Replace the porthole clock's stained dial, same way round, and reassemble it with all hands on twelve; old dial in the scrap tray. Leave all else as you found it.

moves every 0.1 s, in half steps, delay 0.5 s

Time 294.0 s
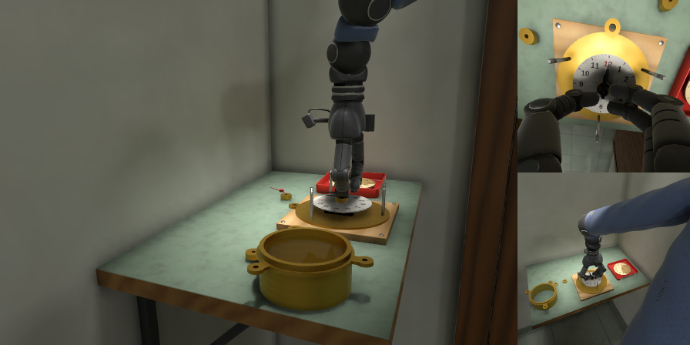C513 R539557433500600500536500593013t500482659i515517660m485516660e637418414

R486492486500510500500
R482496484500512500500
R482498484500512500500
R487504488
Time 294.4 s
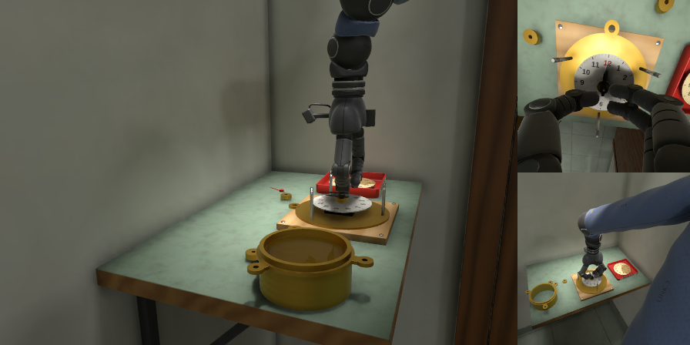C513 R539554433500600500537500593013t500482659i515517660m485516660e638417413

R493510493
R499514496
R500514498
R500508498
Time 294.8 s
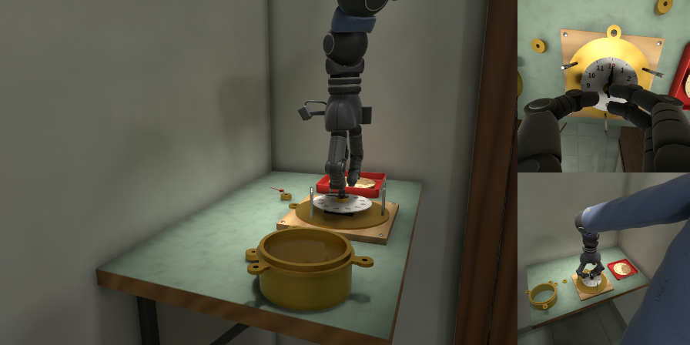C513 R536553431500600500544500590013t500482659i515517660m485516660e636417413

R498504498
hold
R498500498
Rm500501500
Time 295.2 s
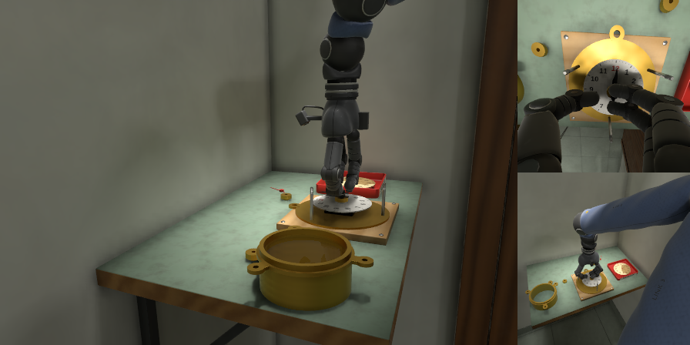C513 R536556430500600500545500589013t500482659i515517660m485516660e635419415

hold
hold
R498508498
R499516496i500501500m500501501
R499524496
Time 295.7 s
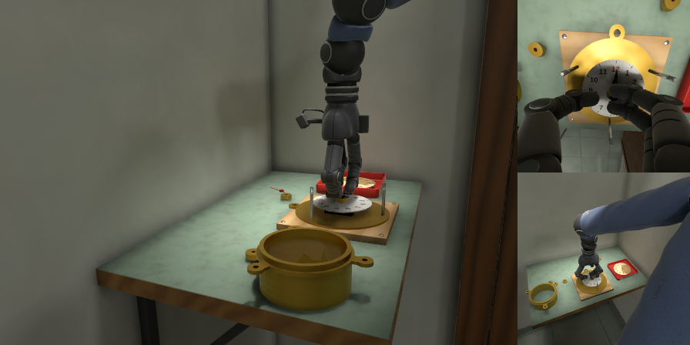C513 R536557430500600500545500589013t500482659i515517660m485516660e635419415

R499530496e488516513
R499530496i500502504m500502504
R497526494498500500500
Ri500503506m500503506
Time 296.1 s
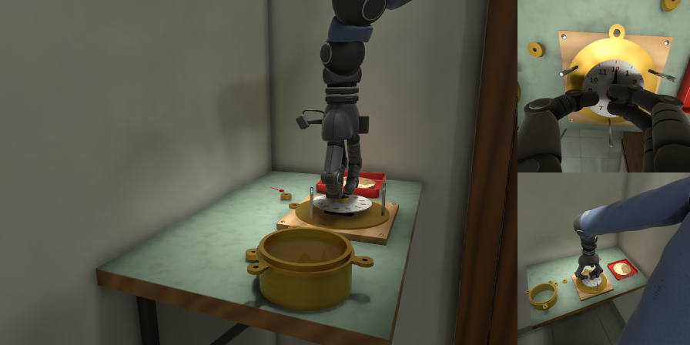C513 R536557430500600500545500589012t500481659i515516659m485516658e634419415

Ri500504507m500504507
R497524494i500504508m500504508
R497510494i500505508
R499496494i500505508m500505509
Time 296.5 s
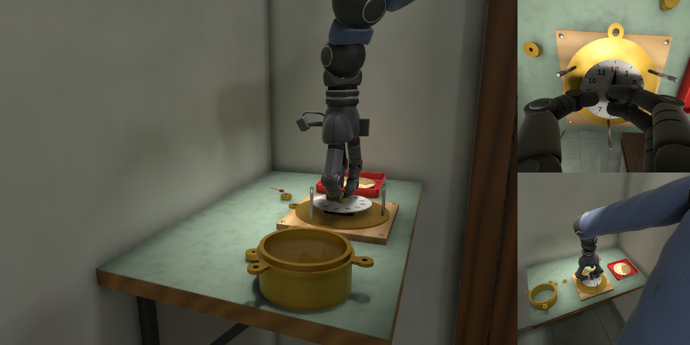C513 R536558431500600502545498589012t500481659i515515656m485516656e633419415

R499484496
R500474498
R505462505m500503502
R511458507i500498497m500498497
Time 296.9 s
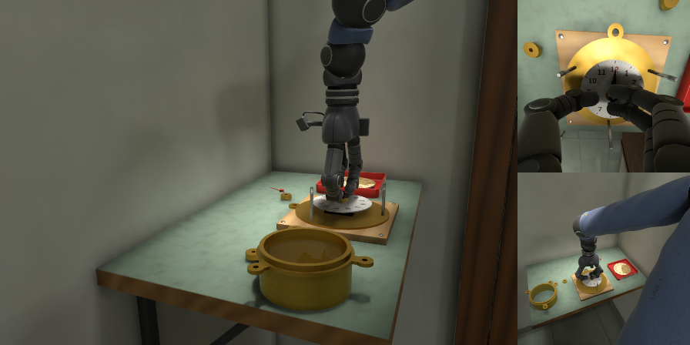C513 R536557430500600502545498589013t500481659i515516660m485517660e633419415

R515470510i500497496m500497495
R515486512i500498496
R507494509i500499498
hold
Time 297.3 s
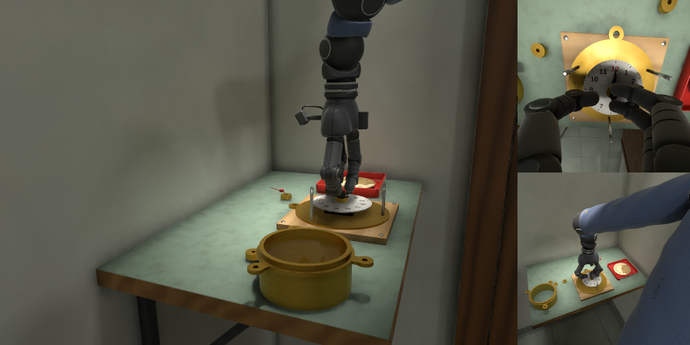C513 R536553431500600500545500589016t500481659i515520665m485520665e636417413

hold
hold
hold
R490488517500502500500t500499500i500501500m500501500
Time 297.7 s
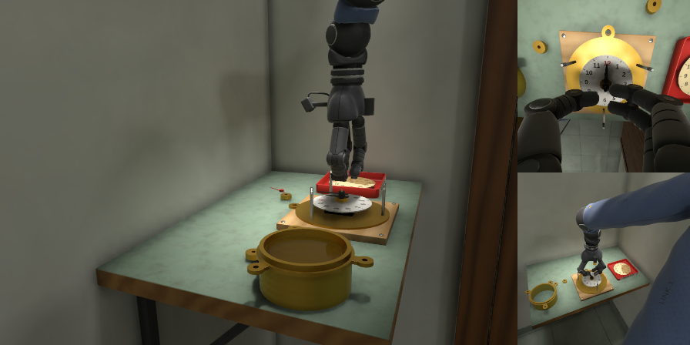C513 R539549433500600500545500589013t500481659i515517660m485517661e639415412

R477480539500504500500e476500499
R461484566500512500500e457508505
R451494585500520498500
R445500598500528500500
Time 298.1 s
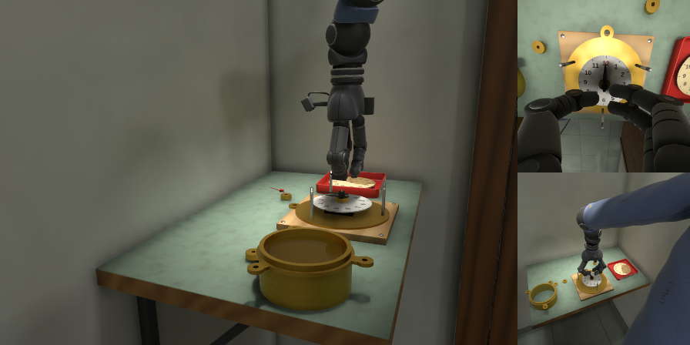C513 R539549433500600500545500589013t500481659i515517660m485517661e639415412

R445506602502532500500
R447520602502536500500
R445538598502536500500
R450554590502532500500e433590548
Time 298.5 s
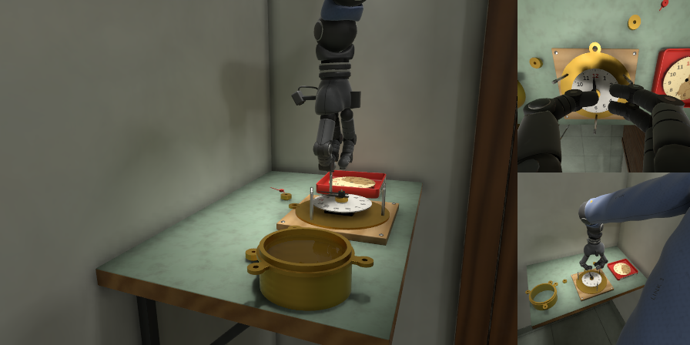C513 R532546446500600500552500585015t500481659i515518660m485518661e631417413

R455560581504528501500e442594547
R466556564504522501500
R474546547504516501500
R482532528502508500500
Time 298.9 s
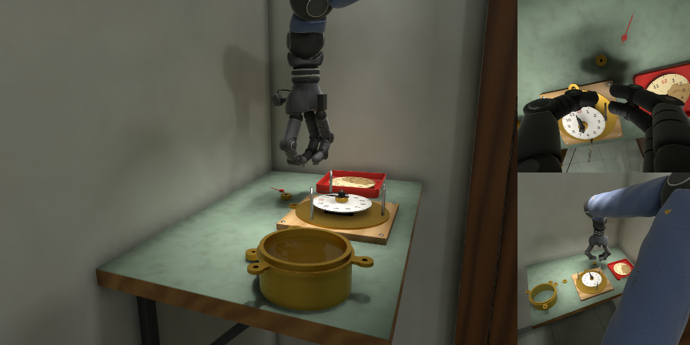C513 R521550468500600499571501570015t500481659i515518660m485518661e616427419

R490520513502504500500
R496508503
hold
hold
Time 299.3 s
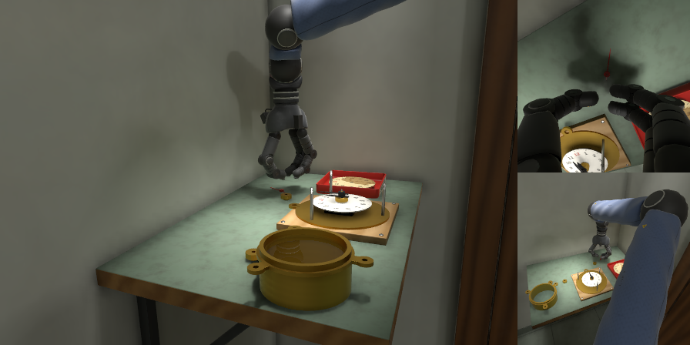C513 R513562482500600499582500558015t500481659i515518660m485518661e606442426

hold
hold
R498510498500502500500
R498520498500504500500
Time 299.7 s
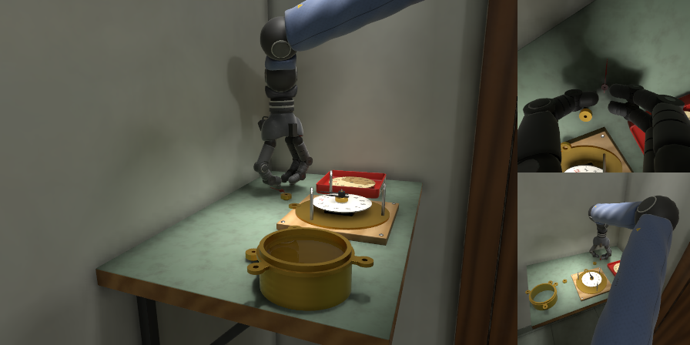C513 R512565484500600500583500556015t500481659i515518660m485518661e604445426

R498524498
R498516498
R498510498
R500506498
hold
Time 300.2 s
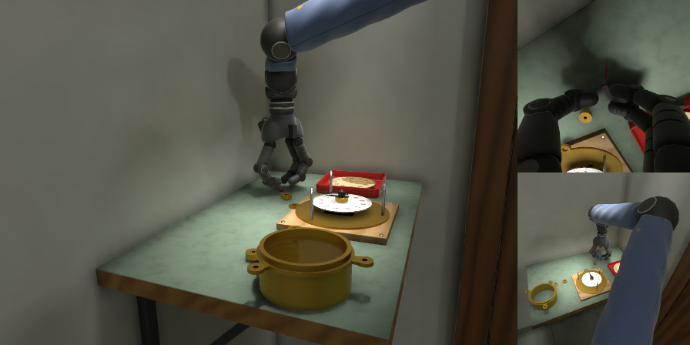C513 R512567484500600500584500555015t500481659i515518660m485518661e604446427

Rt500505500i500496500m500495500
Ri500495500
Rt500505500i500495500m500495500
Rt500504500i500495500m500495500
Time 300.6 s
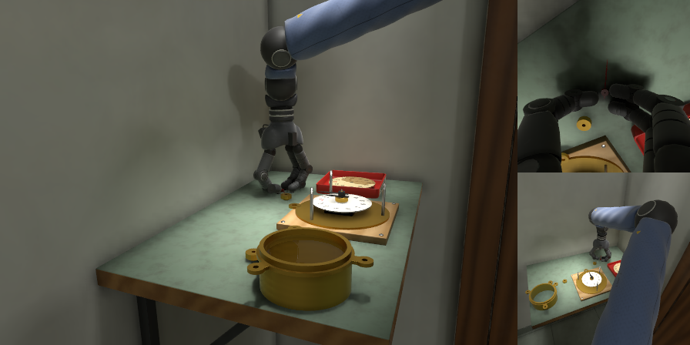C513 R512570485500600500584500555015t500481659i515518660m485518660e603448428

Rt500503500i500495500m500495500
Rt500499500i500499500m500495500
Rt500500499m500500499
Rt500502498i500498498m500500499
Ri500498499
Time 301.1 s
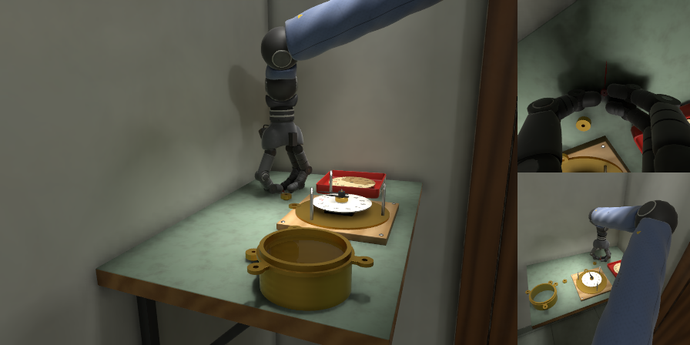C513 R512570485500600500584500555005t500486659i515513660m485513660e604448428

R499496496i500497499
R498490498
R498482498
R498478498
R499480496
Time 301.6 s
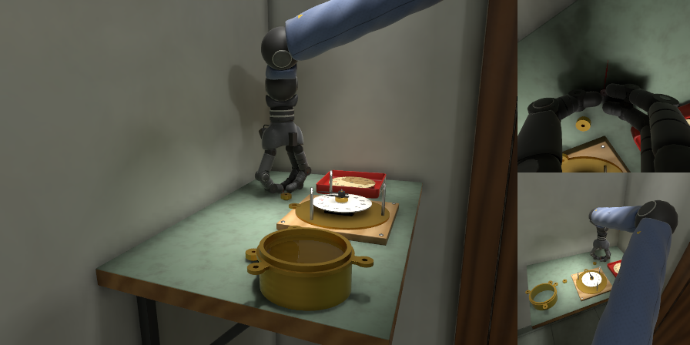C513 R512570485500600500584500555003t500486658i515513660m485509659e604448428

R500484498
R500490498
hold
hold
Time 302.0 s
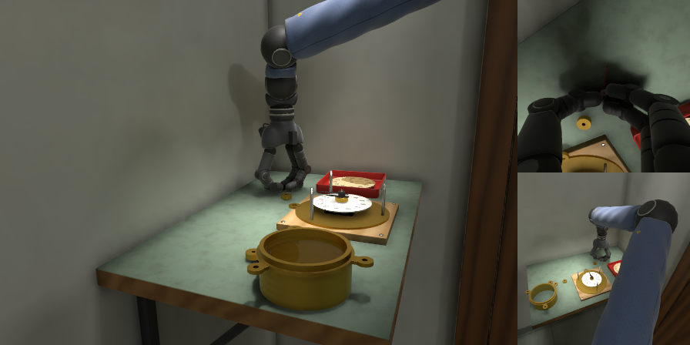C513 R512568485500600500584500555002t500486658i515513660m485509659e604446427

R501468494502496500500
R504436486502490500500
R514406468500482500500
R527404447500476500500
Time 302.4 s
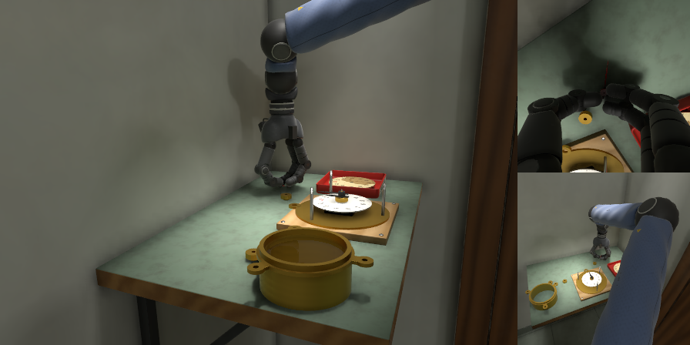C513 R512566485500600500584500555002t500486658i515513660m485509659e604445427

R543430419500470500500
R556464394498466498500
R563488381498462498500
R563496381498462500500
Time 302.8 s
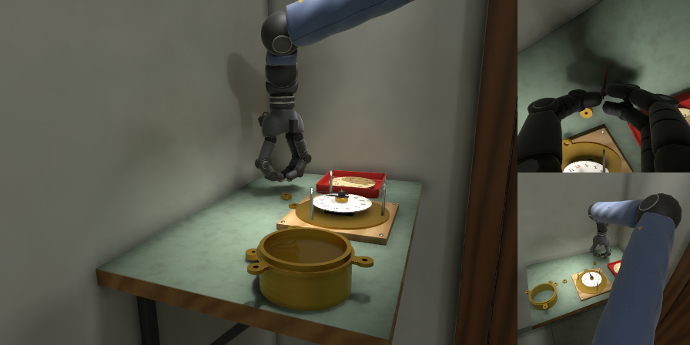C513 R513558483500600501581500559002t500486658i515513660m485509659e607438424

R564502379498464500500e577468484
R561504381498468498500
R551514402498476498500
R538528424496482499500
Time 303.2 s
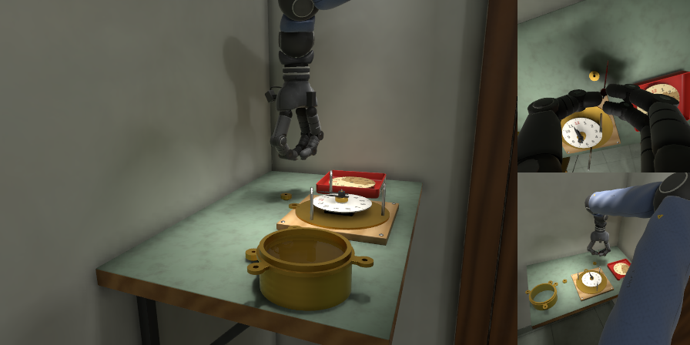C513 R522546465500600501566499575002t500486658i515513660m485509659e623424418

R519532458496490499500
R506528483
R499514494
hold
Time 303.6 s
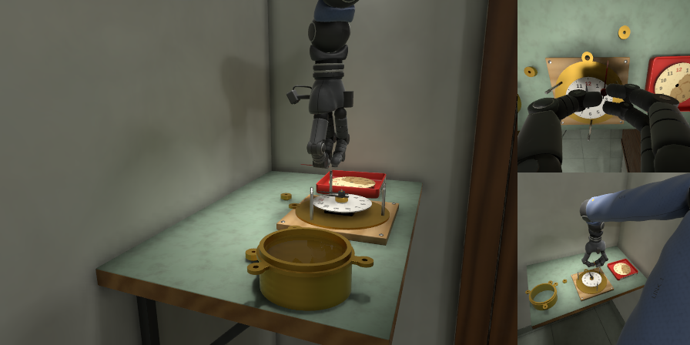C513 R535546441500600502545498589002t500486658i515513660m485509659e638418414

R501498496500498500500
R500498498
hold
hold
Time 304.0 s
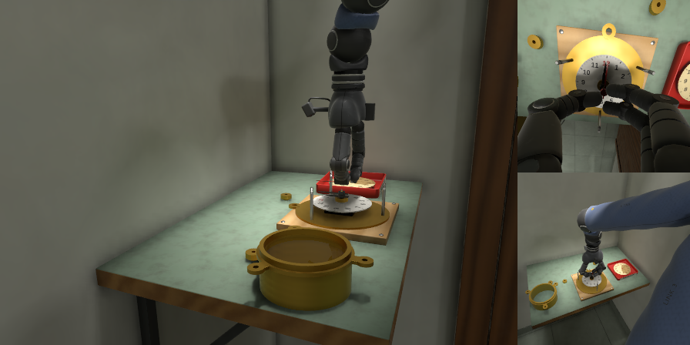C513 R539553434500600500540500592002t500486658i515513660m485509659e640420416

hold
R498500498
R498504498
R498504498
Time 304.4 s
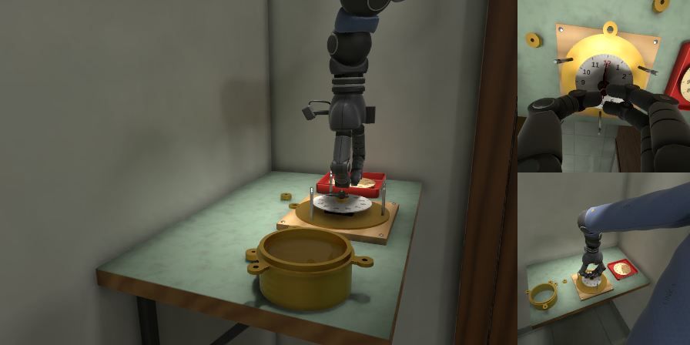C513 R539553433500600500539500592002t500486658i515513660m485509659e640420416

R498502498
hold
hold
R500498498
hold
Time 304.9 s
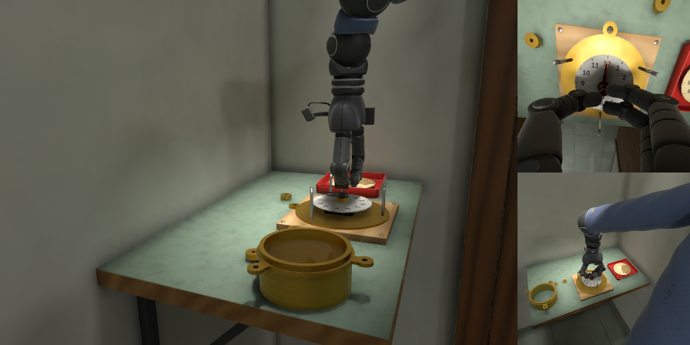C513 R539554433500600500539500592002t500486658i515513660m485509659e640421417

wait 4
R499498496
hold
hold
hold
Rt500502500i500496498
hold
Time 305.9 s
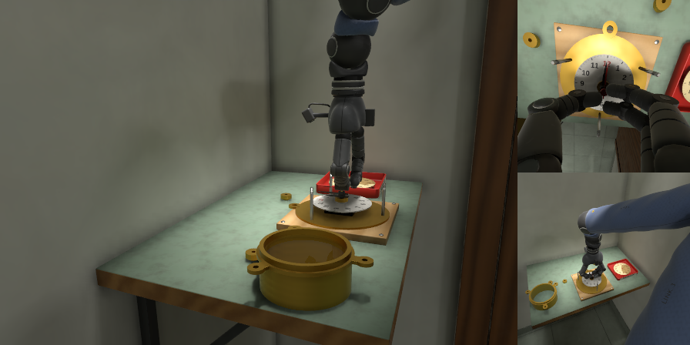C513 R539554433500600500539500592002t500486658i515513660m485509659e640421417

hold
hold
R498500498
R498502498
R498504498
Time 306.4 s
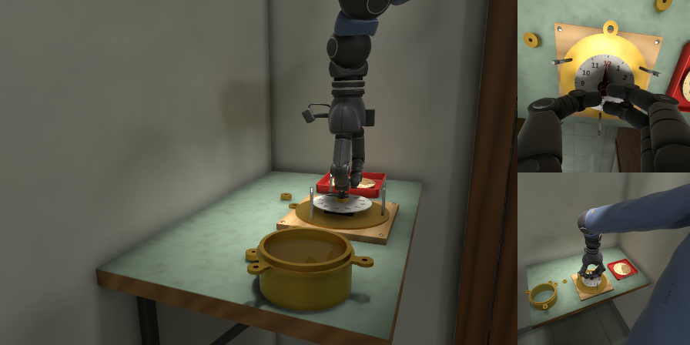C513 R539554433500600500539500592002t500486659i515512660m485509659e640421417

hold
R500500498
hold
hold
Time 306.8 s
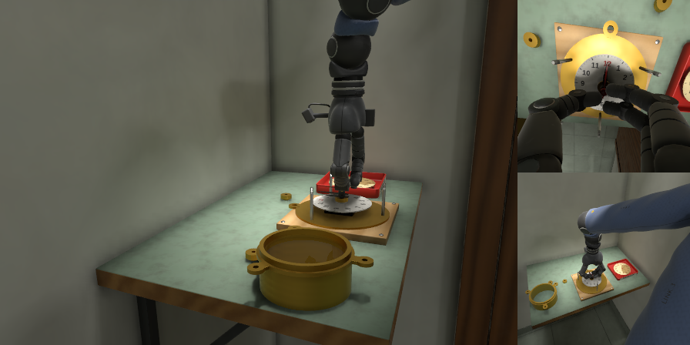C513 R539554433500600500539500592002t500486659i515512660m485509659e640421417

hold
Rt500501499i500498499
Rt500500501i500499500
Rt500498500i500502500m500502500
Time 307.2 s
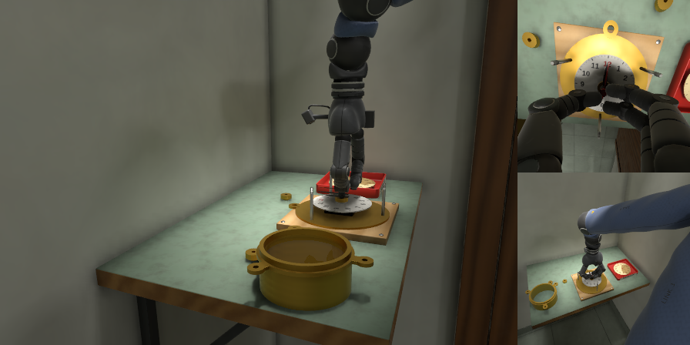C513 R539555433500600500539500592002t500486659i515512660m485509659e640422417

Rt500497500i500504500m500503500
Rt500495499i500505500m500505500
Rm500506500
Rt500498499
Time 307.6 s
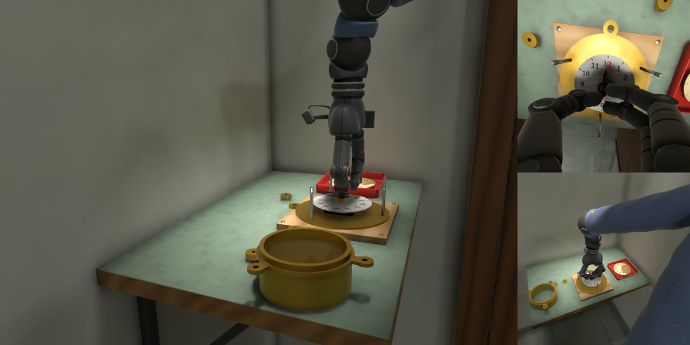C513 R539555433500600500539500592002t500486659i515512660m485509659e640422417

Rm500503501
Rt500501500
hold
hold
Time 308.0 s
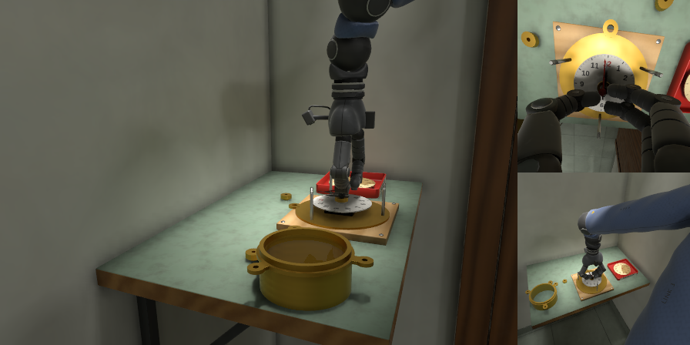C513 R539555433500600500539500592010t500482659i515516660m485513659e640422417

R498484498
R496474498500502500500
R491478491500506500500
R486492484500512500500
R482498484500514498500
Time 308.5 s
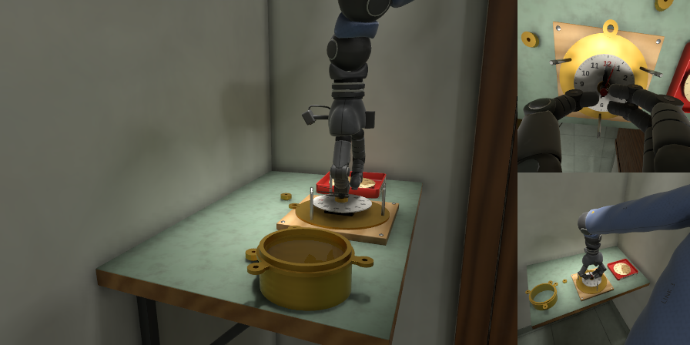C513 R539555433500600500539500592013t500482659i515517660m485517660e640422417

R482498484500514498500e482500500
R487502488500508500500
R497508494
R500512498
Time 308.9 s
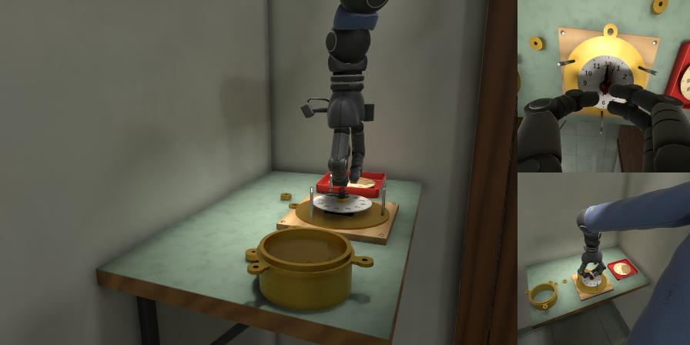C513 R538552432500600500543500590013t500482659i515517660m485517660e639420416

R500512498
R498510498
R498506498
hold
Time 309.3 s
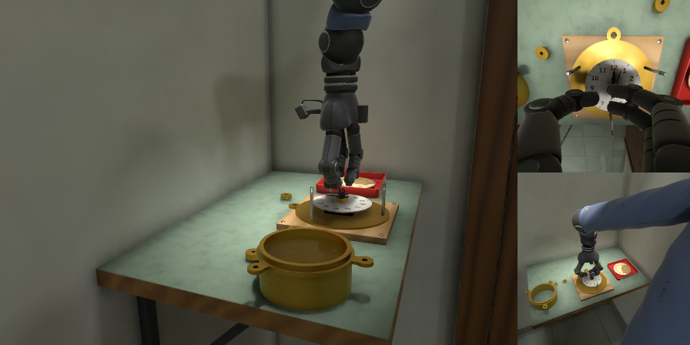C513 R535553430500600500549500587013t500482659i515517660m485517660e637421416

hold
Rm500501500
Ri500501501
hold
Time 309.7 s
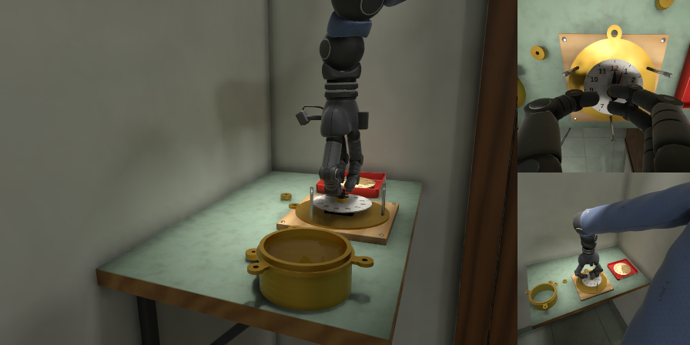C513 R535555430500600500549500587012t500482659i515516660m485516660e636422417

hold
R500500498500490500500m500501501
R502500496500480500500
R502500496500476500500
R502500496500474500500
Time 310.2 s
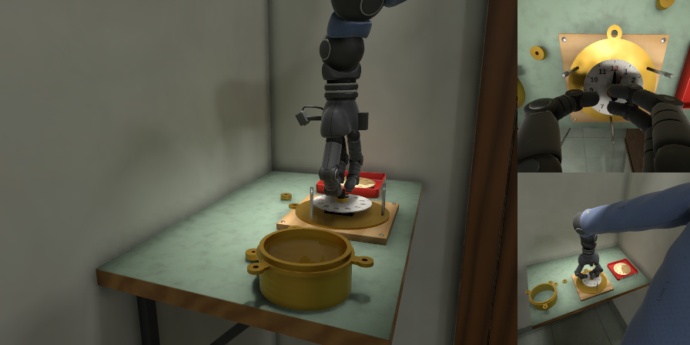C513 R535555430500600500549500587013t500482659i515517660m485517660e636422417

R502500496500474500500
R502500496500476500500i500501501
R501500496500484500500
hold
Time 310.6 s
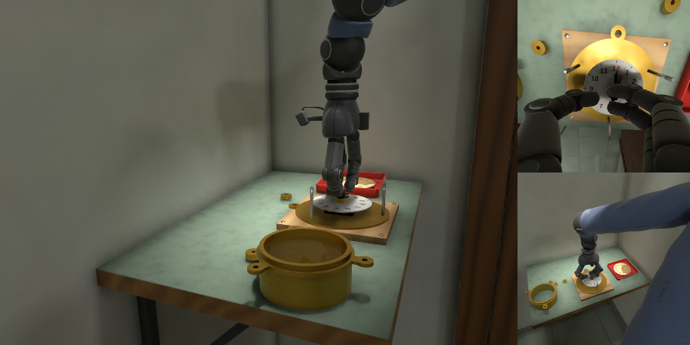C513 R536555430500600500539500592013t500482659i515517660m485517660e636421417

Rm500502502
hold
hold
hold
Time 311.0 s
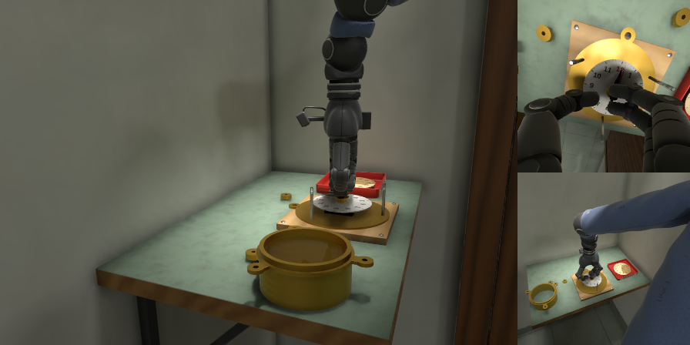C513 R536555430500600500524500597013t500482659i515517660m485517660e637420416

R500500498500498500500
R500500498500496500500
hold
R498502498i500502500m500502501
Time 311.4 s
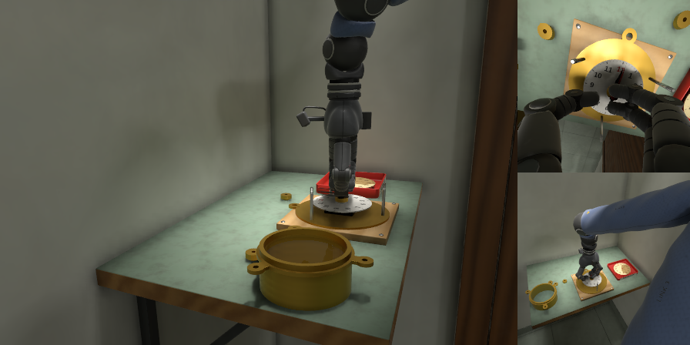C513 R536555430500600500523500597013t500482659i515517660m485517660e637420416

R498508498
R498516498e491508507
R499524496
R499530496i500502503
R499528496m500503504
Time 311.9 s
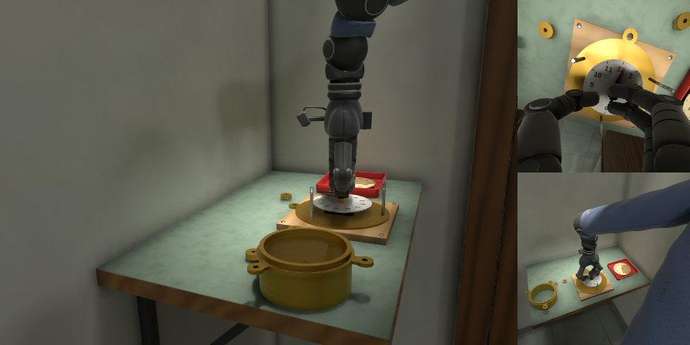C513 R537555430500600500522500598013t500482659i515517660m485517660e637420416

Ri500503505m500504506
R499526494i500504506m500505507
Ri500505507m500506508
R499524494i500505508
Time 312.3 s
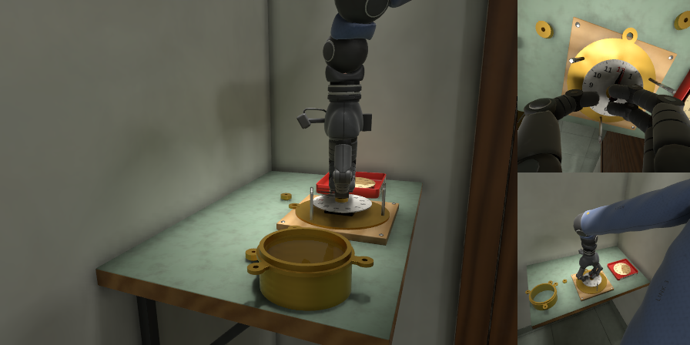C513 R537556430500600501522499598012t500482659i515516657m485516657e636420416

R499510494i500506508m500507509
R497494494i500506508m500508509
R499484494i500506507m500508508
R498474498
R503468504
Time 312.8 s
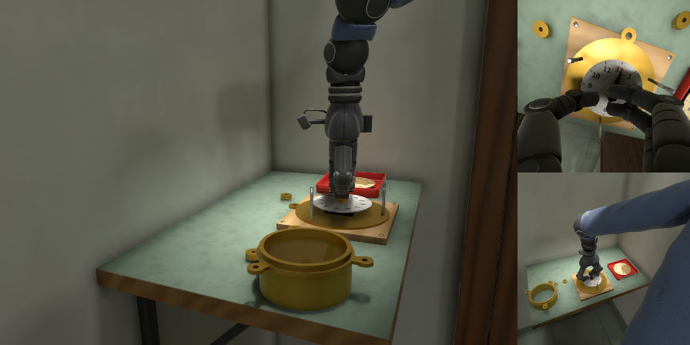C513 R537556430499600502522498597011t500482659i515515657m485515657e636420416

R509468509i500498496m500498497
R510478513i500496495m500495495
R510490513m500495495
R505496509
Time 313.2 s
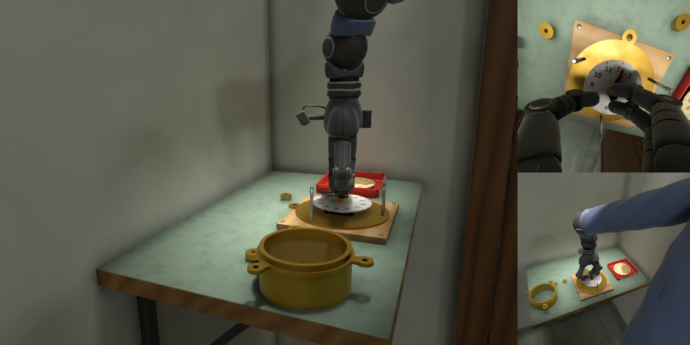C513 R536553430500600501522499598017t500482659i515520665m485521665e637419415

hold
R498498498500500498500
hold
hold
